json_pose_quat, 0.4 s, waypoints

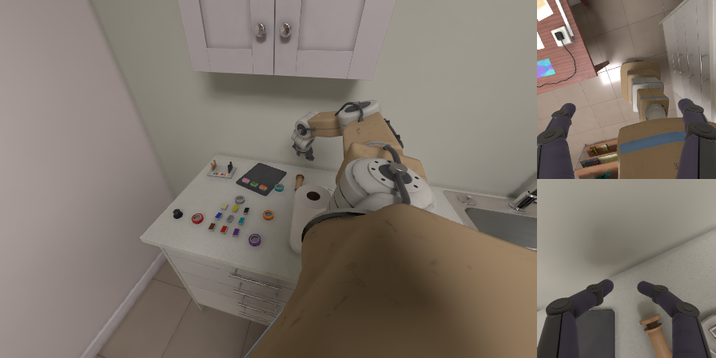R 295 -856 129, 16 -68 -72, -94 12 -32, 29, tips 0 -24 145, 0 21 145. L 304 166 456, 0 0 -100, 0 -100 0, 126, tips 0 75 146, 0 -74 147. Base. Head -61 38. Camera 57 -79 609, 38 -68 -62, -87 -49 0
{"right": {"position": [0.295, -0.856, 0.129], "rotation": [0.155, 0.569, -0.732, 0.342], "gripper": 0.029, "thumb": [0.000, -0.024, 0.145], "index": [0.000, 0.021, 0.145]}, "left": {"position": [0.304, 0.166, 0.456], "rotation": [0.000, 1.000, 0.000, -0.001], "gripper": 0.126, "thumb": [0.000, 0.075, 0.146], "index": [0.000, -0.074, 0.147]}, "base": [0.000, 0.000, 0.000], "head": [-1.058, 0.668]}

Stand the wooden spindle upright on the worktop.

{"right": {"position": [0.291, -0.838, 0.121], "rotation": [0.081, 0.365, -0.856, 0.358], "gripper": 0.040, "thumb": [0.000, -0.028, 0.146], "index": [0.000, 0.028, 0.147]}, "left": {"rotation": [0.001, 1.000, 0.000, 0.000]}, "base": [0.000, 0.000, 0.001], "head": [-1.056, 0.668]}
